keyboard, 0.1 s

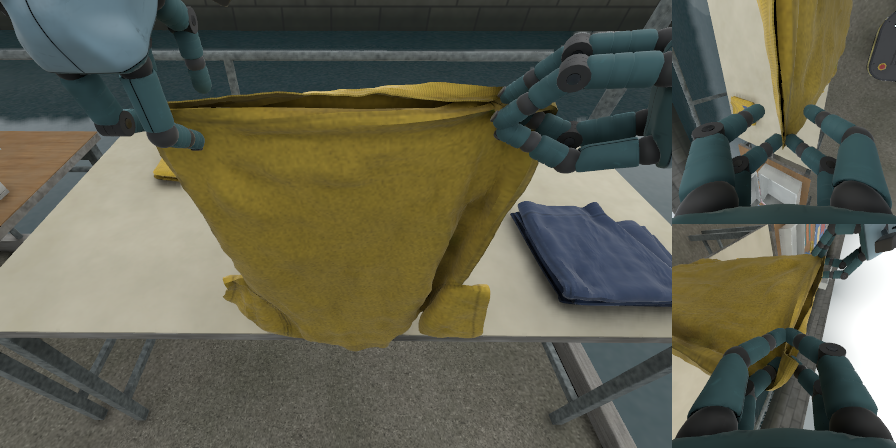R 146 121 240, -81 36 47, -35 -93 11, 0, tips 19 -3 131, 19 6 133, -19 8 134, -19 -6 132. L -137 124 258, 0 88 48, 0 48 -88, 40, tips 19 28 131, 19 -28 131, -19 -8 130, -19 9 130. Base. Head 0 46. Camera 593, 0 72 70, 100 0 0

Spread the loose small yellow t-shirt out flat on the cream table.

R> d1 f4 w8 k1 L> f5 w8
